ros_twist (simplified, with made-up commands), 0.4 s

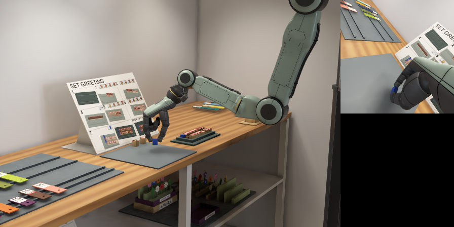R 591 -194 911, 1 -1 -100, 100 -8 1, 5, tips 19 39 148, 21 73 150, 8 53 83, -13 48 74. Base. Camera 586 1801 1419, -3 -98 -20, -100 2 1

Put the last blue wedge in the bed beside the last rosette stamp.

twist: {linear: {x: -0.109, y: -0.110, z: 0.053}, angular: {x: 0.01, y: 0.00, z: -0.42}}
gripper: {position: 0.000}
thumb: {thumb_x: 0.000, thumb_y: 0.000, thumb_z: 0.000}
index: {index_x: 0.000, index_y: 0.000, index_z: 0.000}
middle: {middle_x: 0.000, middle_y: 0.000, middle_z: -0.007}
ring: {ring_x: 0.000, ring_y: 0.001, ring_z: -0.007}
cmd_vel: {linear: {x: 0.000, y: 0.000}, angular: {z: 0.000}}
